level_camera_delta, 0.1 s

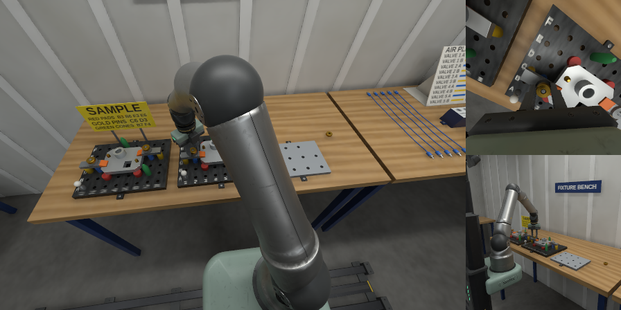R -161 570 486, 0 100 0, 71 0 70, 29. Base. Camera 665, 0 78 63, 100 0 0

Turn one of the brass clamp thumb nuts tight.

R500501500500502500471 B500500500
